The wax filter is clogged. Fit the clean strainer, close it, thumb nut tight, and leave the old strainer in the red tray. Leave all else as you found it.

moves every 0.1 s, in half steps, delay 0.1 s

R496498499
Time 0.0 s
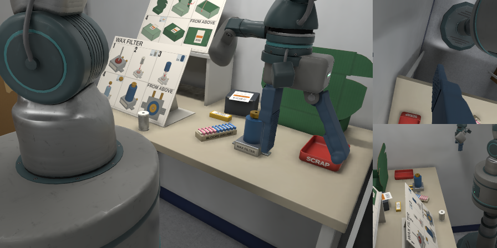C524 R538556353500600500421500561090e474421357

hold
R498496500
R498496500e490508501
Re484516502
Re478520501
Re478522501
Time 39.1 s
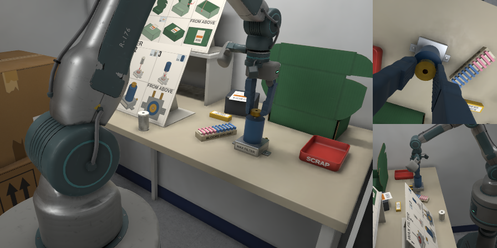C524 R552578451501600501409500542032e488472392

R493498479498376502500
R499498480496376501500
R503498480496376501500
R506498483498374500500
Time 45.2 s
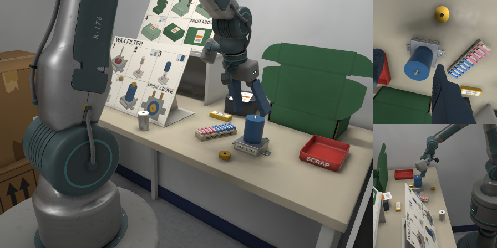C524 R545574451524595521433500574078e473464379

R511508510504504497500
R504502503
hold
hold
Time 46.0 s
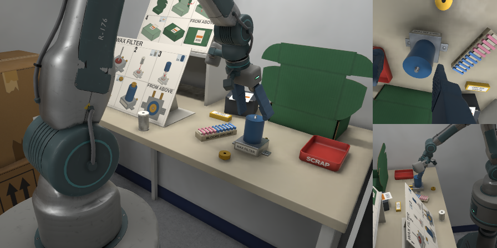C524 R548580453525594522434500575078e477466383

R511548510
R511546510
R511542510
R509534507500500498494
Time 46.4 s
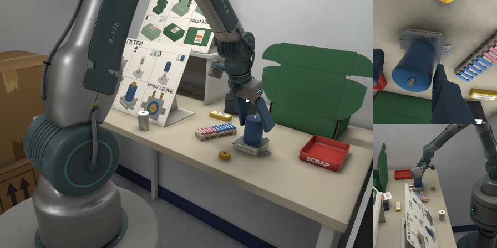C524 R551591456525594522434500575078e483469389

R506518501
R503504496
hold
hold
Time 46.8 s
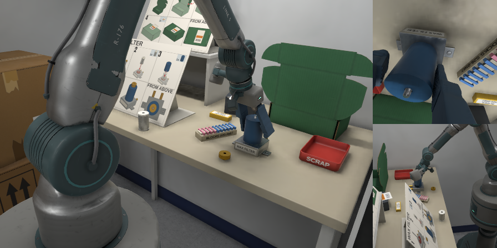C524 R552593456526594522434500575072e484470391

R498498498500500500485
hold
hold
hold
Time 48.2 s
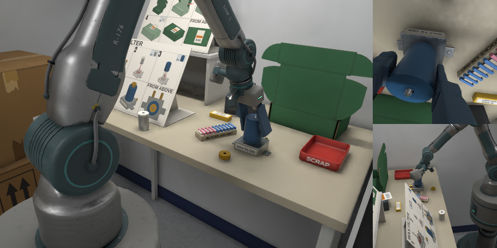C524 R552591456526594522434500575062e483469389

R500428500500500500500
R498420500
R501418496
R504420484500504500500
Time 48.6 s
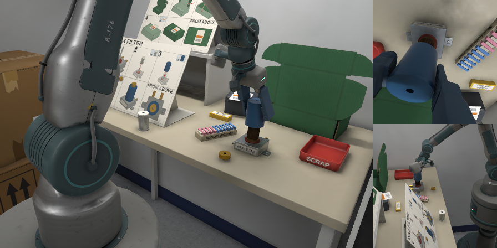C524 R552576456525594522434500575062e478466383

R512430469500508500500
R522460442500514500500
R533494418500518500500
R539532406498520500500
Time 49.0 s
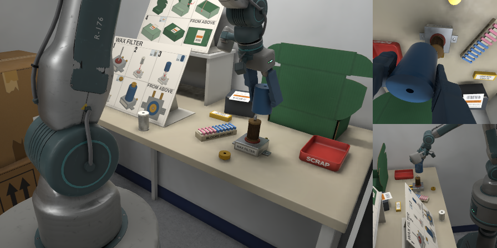C524 R556567447527594521439499579062e474464378

R536554410498520500500
R531572421498518500500
R526580429498516498500
R522584438498514498500
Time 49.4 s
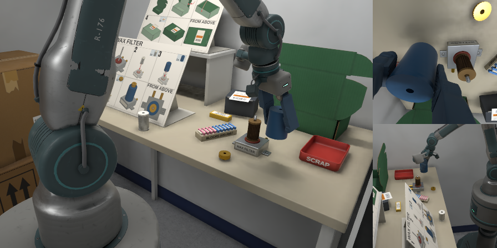C524 R564581428529594517452499587062e480465376

R517582452498512498500
R508568469
R502550484
R499524496
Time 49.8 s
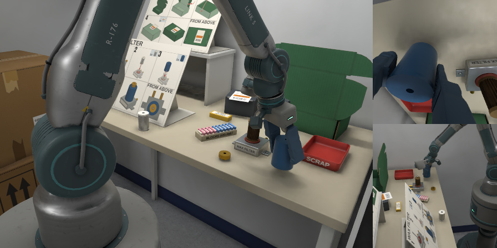C524 R567596421530594515456500590062e488468379

hold
hold
hold
R496506499
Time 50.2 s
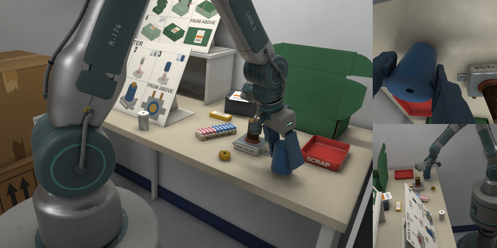C524 R567597421530594515456500590062e489468379

R496516499
R496518499
R496514499500502500516
hold
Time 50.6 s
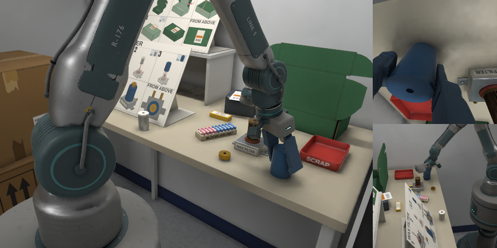C524 R567601421530594514457500590062e491470380

hold
hold
hold
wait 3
R494484499
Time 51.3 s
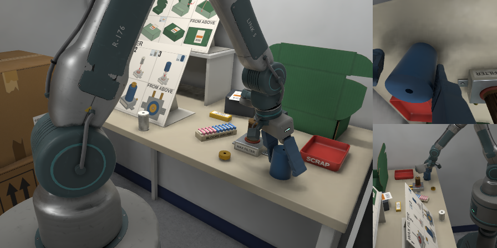C524 R567601421530594514457500590078e491470380

R488470500
R478448495
R473434492500498500476
R470420498
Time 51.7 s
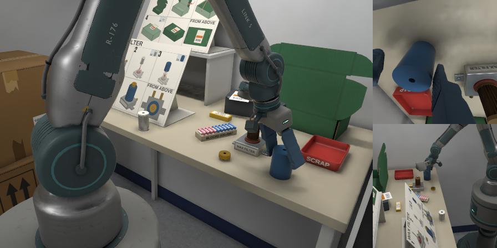C524 R563592421531594515457500590078e483466376

R466418512500494500500
R464436544500486500500
R462458574500480500500
R464474592500478500500
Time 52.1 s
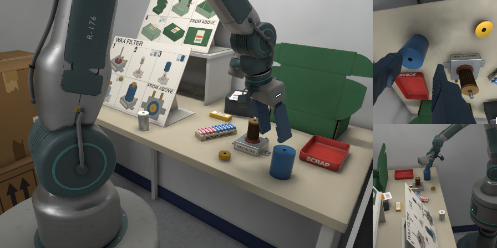C524 R556579428530594517449500586054e474463373

R463476594502476500500
R466476588502476498500
R472482577502480498500
R482500556502486500500
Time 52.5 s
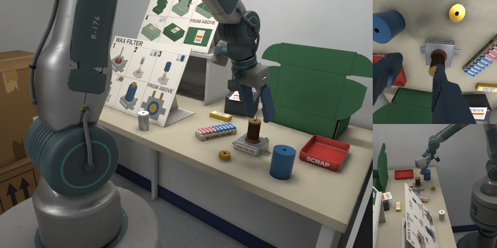C524 R550575446528594522436501577054e473463377

R494516533
R500514516502496500500
hold
hold
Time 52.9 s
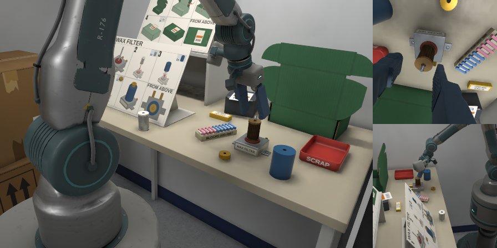C524 R549577451527594523434501575054e475465380

hold
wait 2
R500498498
hold
hold
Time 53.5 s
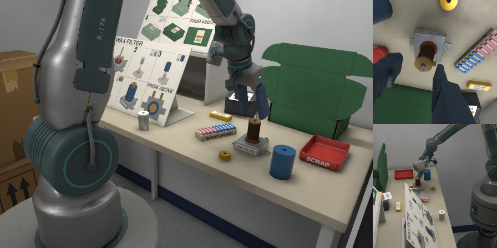C524 R549577451527593523434500575054e475465380

hold
R504516503
R509534507
R513548512
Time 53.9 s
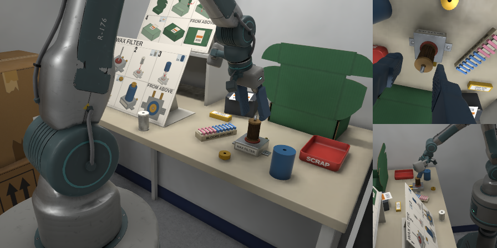C524 R550581452527594523434500575054e477466383

R513550512
R513548510
R511540508502500500491
R508522503
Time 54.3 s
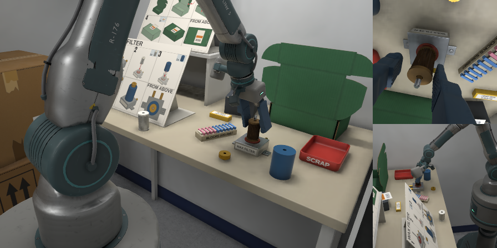C524 R553591454526594523434500575054e484469389

R504506497
R501496496
hold
hold
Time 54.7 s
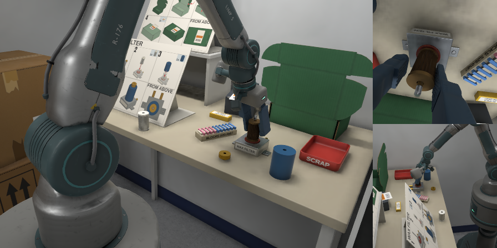C524 R554592454526593524434499575045e484470389

R498498500500500498488
hold
hold
hold
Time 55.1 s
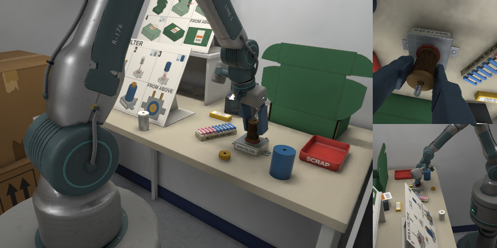C524 R554592454527593524434500575037e484469389

R498498498500500500495
hold
hold
R498484500
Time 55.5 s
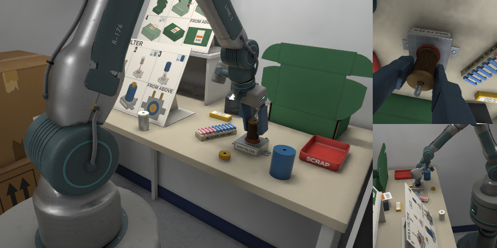C524 R554592454527593524434500575036e484469389

R498468500
R498448500
R498438498
R498426498
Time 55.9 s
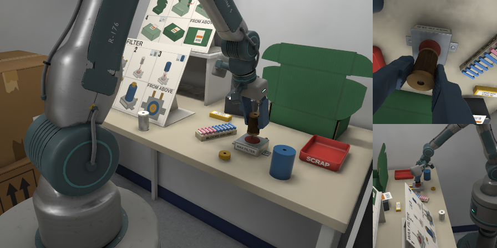C524 R554583454527593524434500575036e480467385

R500424498
R508426497500502500500
R523436495500504502500
R554464489498508502500
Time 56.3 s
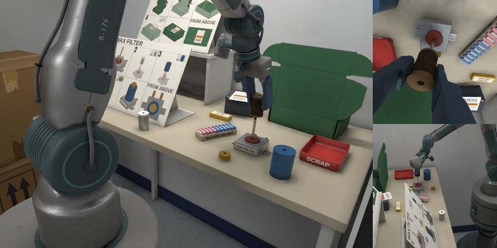C524 R555570454527593524434500575036e477465381

R583494485498512500500
R597518481500514500500
R600522477500514498500
R600528477500514498500
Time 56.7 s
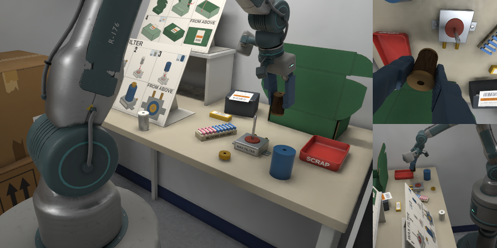C524 R575571450528594521442499581036e488469385

R598534479501514496500
R595542480501514496500
R589544480500512498500
R583546481500512498500
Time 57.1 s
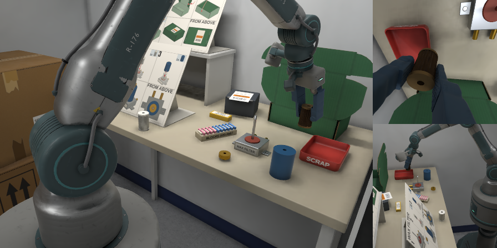C524 R595579446530594518449500586036e502478389

R573544483501510496500
R548540490501508496500
R523534495
R506520499
